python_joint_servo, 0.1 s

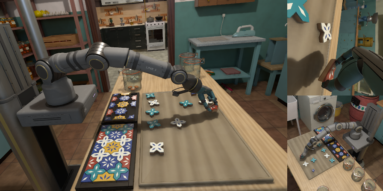R joints 21 72 29 46 -25 16 -58, 754 -92 832, 41 -44 -80, 74 67 1, 27, tips 13 11 105, 12 65 105, 6 36 55. Torso joints 507. Base. Camera 491 -727 1223, -4 90 -44, 100 1 -8
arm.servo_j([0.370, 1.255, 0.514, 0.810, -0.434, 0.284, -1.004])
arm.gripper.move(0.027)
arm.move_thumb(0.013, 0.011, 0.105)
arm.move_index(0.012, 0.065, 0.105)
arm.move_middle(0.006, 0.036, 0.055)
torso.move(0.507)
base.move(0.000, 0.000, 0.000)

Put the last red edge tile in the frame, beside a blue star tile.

arm.servo_j([0.182, 1.049, 0.125, 1.079, -0.391, 0.144, -0.595])
arm.gripper.move(0.012)
arm.move_thumb(0.014, 0.023, 0.103)
arm.move_index(0.014, 0.054, 0.104)
arm.move_middle(0.006, 0.036, 0.054)
